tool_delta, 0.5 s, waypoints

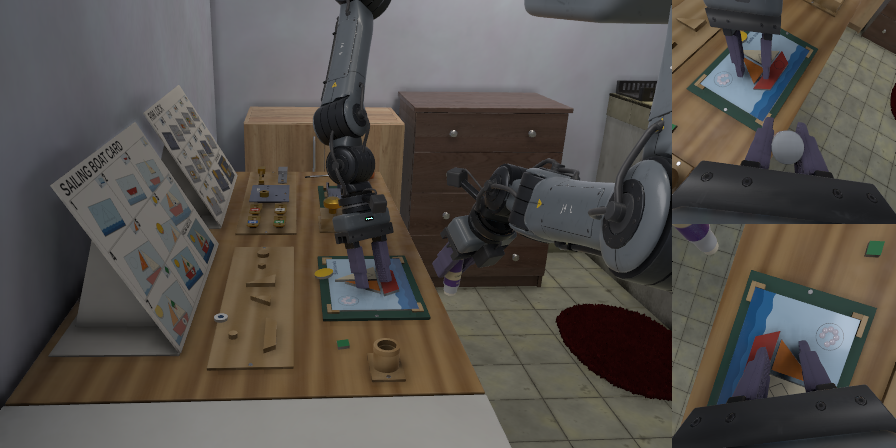R 75 478 991, 21 93 -32, -84 1 -54, 39. L 195 411 910, -27 78 57, 90 0 43, 29. Base. Camera 508, 1 35 94, 100 -2 0

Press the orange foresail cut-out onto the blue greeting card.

R498527495498500500501 L500500500500500500487 B500500500
